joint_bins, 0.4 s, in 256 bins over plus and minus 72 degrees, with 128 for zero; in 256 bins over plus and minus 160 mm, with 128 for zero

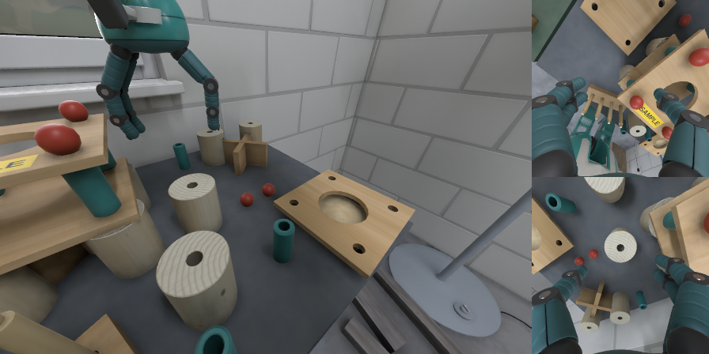R joints 87 58 -67 106 91 -91 11, 451 -156 220, 0 0 -100, 56 83 0, 94, tips 0 -56 145, 12 55 147, -12 54 147. L joints 110 60 -89 90 -72 85 -3, 511 182 296, 1 0 -100, 58 -81 1, 96, tips 0 57 146, 12 -56 147, -12 -55 147. Torso joints 473. Base. Head -46 34. Camera 170 -63 303, 58 -59 -57, -72 -70 0

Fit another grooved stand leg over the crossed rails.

118 124 123 126 117 137 128 191 128 128 128 128 128 128 128 128 128 128 128 128 128 128 128 128 194 128 128 128 128 128 128 128 128 128 128 128 128 128 128 128
